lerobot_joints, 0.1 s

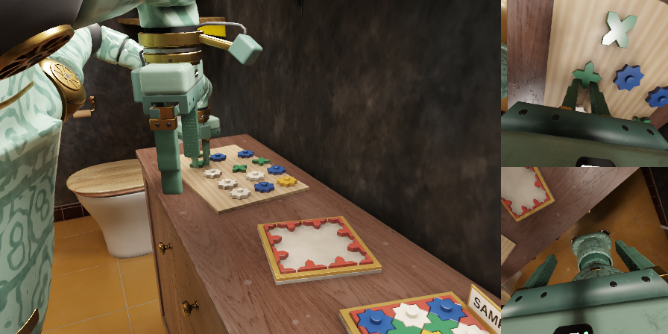R joints 136 13 -89 105 -96 110 -123, 412 4 1000, 0 0 -100, 0 -100 0, 110. L joints 55 113 -66 106 122 -71 -41, 328 595 783, 0 0 -100, 82 58 0, 22. Torso joints 166. Base. Camera 515 -450 1169, -4 93 -36, 100 4 -3
{"right_j1.pos": 136.5, "right_j2.pos": 13.4, "right_j3.pos": -88.7, "right_j4.pos": 105.3, "right_j5.pos": -96.0, "right_j6.pos": 109.7, "right_j7.pos": -123.1, "right_grip.pos": 100, "left_j1.pos": 54.9, "left_j2.pos": 113.2, "left_j3.pos": -66.0, "left_j4.pos": 106.1, "left_j5.pos": 121.8, "left_j6.pos": -71.1, "left_j7.pos": -41.0, "left_grip.pos": 20, "t1.pos": 166.0, "forward.pos": 0.0, "left.pos": 0.0, "turn_left.pos": 0.0}

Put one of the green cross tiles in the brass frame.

{"right_j1.pos": 136.5, "right_j2.pos": 13.4, "right_j3.pos": -88.7, "right_j4.pos": 105.3, "right_j5.pos": -96.0, "right_j6.pos": 109.7, "right_j7.pos": -123.1, "right_grip.pos": 100, "left_j1.pos": 54.8, "left_j2.pos": 113.1, "left_j3.pos": -66.5, "left_j4.pos": 106.2, "left_j5.pos": 121.3, "left_j6.pos": -70.4, "left_j7.pos": -41.1, "left_grip.pos": 20, "t1.pos": 166.0, "forward.pos": 0.0, "left.pos": 0.1, "turn_left.pos": 0.0}
